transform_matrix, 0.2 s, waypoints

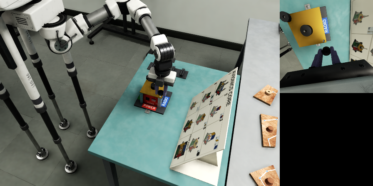R 750 -6 145, 1 0 -100, 100 3 1, 26. Base. Camera 915 -693 884, -25 64 -73, 93 36 -1
matrix: -0.026 1.000 0.008 0.750 1.000 0.026 -0.001 -0.006 -0.001 0.008 -1.000 0.145; gripper: 0.026
base: 0.000 0.000 0.000

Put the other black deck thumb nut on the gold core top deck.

matrix: -0.147 0.989 0.000 0.746 0.989 0.147 0.003 0.014 0.003 0.000 -1.000 0.139; gripper: 0.000
